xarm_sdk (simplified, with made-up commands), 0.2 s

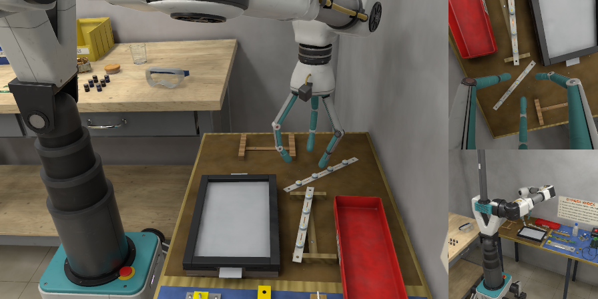R 556 -49 768, -4 -4 -100, -71 70 0, 65, tips 0 -39 199, 33 19 199, -34 20 200. Camera 483 -774 1234, -12 84 -52, 99 9 -7
arm.set_servo_cartesian([555.7, -49.4, 768.3, -179.8, -3.2, -134.7])
arm.set_gripper_position(315)
arm.move_thumb(0.0, -39.3, 199.3)
arm.move_index(32.8, 19.0, 199.5)
arm.move_middle(-34.0, 19.6, 199.7)

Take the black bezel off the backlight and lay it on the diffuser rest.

arm.set_servo_cartesian([536.3, -66.1, 795.3, -176.3, -1.4, -116.6])
arm.set_gripper_position(455)
arm.move_thumb(0.0, -55.7, 199.3)
arm.move_index(47.8, 28.0, 199.5)
arm.move_middle(-48.6, 27.6, 199.7)
